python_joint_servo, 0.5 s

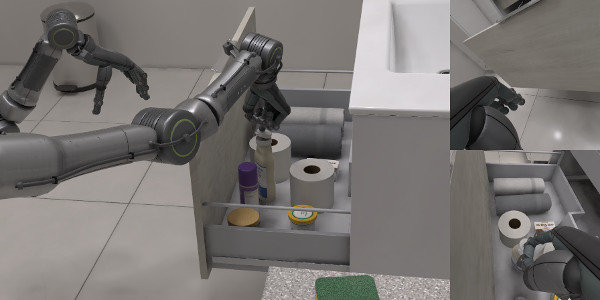R joints 73 -2 37 22 -86 18, 806 41 228, -41 21 -89, 90 21 -37, 0, tips 39 93 113, 34 131 144, 6 48 76, -12 45 70, -26 44 65. L joints 31 32 121 30 -110 24, 623 338 259, 0 0 -100, -100 0 0, 114, tips 18 13 147, 25 -124 148, 5 -124 149, -15 -125 145, -33 -123 122. Torso joints 385. Camera -63 -1275 1062, 45 75 -49, 83 -55 -7
right.servo_j([1.273, -0.028, 0.637, 0.391, -1.508, 0.315])
right.gripper.move(0.000)
right.move_thumb(0.039, 0.093, 0.113)
right.move_index(0.034, 0.131, 0.144)
right.move_middle(0.006, 0.048, 0.076)
right.move_ring(-0.012, 0.045, 0.070)
right.move_little(-0.026, 0.044, 0.065)
left.servo_j([0.543, 0.557, 2.114, 0.527, -1.923, 0.420])
left.gripper.move(0.114)
left.move_thumb(0.018, 0.013, 0.147)
left.move_index(0.025, -0.124, 0.148)
left.move_middle(0.005, -0.124, 0.149)
left.move_ring(-0.015, -0.125, 0.145)
left.move_little(-0.033, -0.123, 0.122)
torso.move(0.385)

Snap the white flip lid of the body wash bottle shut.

right.servo_j([1.237, -0.040, 0.672, 0.371, -1.521, 0.308])
right.move_middle(0.006, 0.047, 0.077)
left.servo_j([0.543, 0.556, 2.112, 0.527, -1.922, 0.419])
